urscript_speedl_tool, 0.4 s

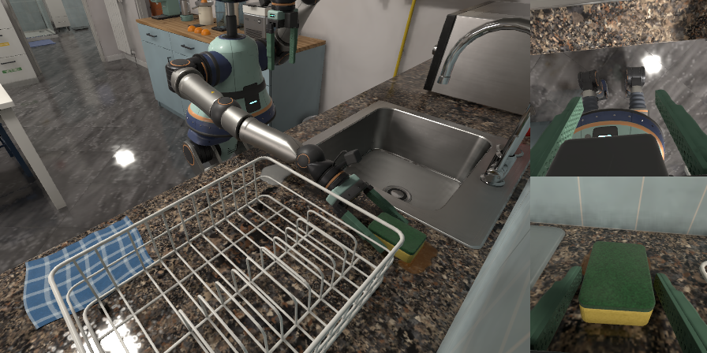R 248 451 401, 66 33 -68, -72 2 -69, 80. L 48 261 901, 0 100 0, -72 0 -69, 80. Camera 1380, -1 61 80, 100 1 0

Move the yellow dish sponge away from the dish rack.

speedl(in_tool([0.000, 0.000, 0.000, 0.00, 0.00, 0.00]), a=5) # right
rq_move(89) # right
speedl(in_tool([0.000, 0.000, 0.000, 0.00, 0.00, 0.00]), a=5) # left
rq_move(0) # left
